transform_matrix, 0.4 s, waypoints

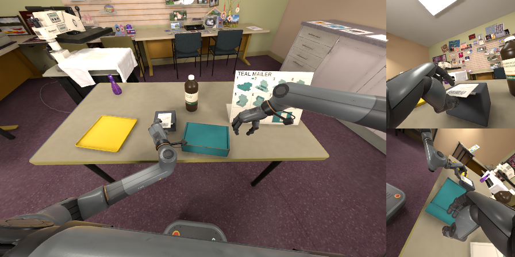R 532 -186 847, -5 1 -100, 11 99 0, 32, tips 17 23 123, 26 71 125, 6 71 125, -15 72 121. L 572 217 803, 81 15 -56, -35 -64 -68, 18, tips 17 -23 123, 26 -70 125, 6 -44 75, -13 -40 67. Base. Head 6 49. Camera 128 7 1309, 66 6 -75, 10 -100 0
right matrix: -0.993 0.112 -0.049 0.532 0.112 0.994 0.007 -0.186 0.049 0.001 -0.999 0.847; gripper: 0.032; thumb: 0.017 0.023 0.123; index: 0.026 0.071 0.125; middle: 0.006 0.071 0.125; ring: -0.015 0.072 0.121
left matrix: 0.460 -0.353 0.815 0.572 -0.752 -0.643 0.145 0.217 0.472 -0.679 -0.561 0.803; gripper: 0.018; thumb: 0.017 -0.023 0.123; index: 0.026 -0.070 0.125; middle: 0.006 -0.044 0.075; ring: -0.013 -0.040 0.067
base: 0.000 0.000 0.000
head: 0.097 0.850

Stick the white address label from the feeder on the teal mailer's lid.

right thumb: 0.017 0.022 0.124; ring: -0.015 0.071 0.121
left matrix: 0.460 -0.355 0.814 0.579 -0.752 -0.643 0.145 0.218 0.472 -0.678 -0.563 0.803; thumb: 0.017 -0.022 0.123; index: 0.025 -0.070 0.124
head: 0.095 0.849
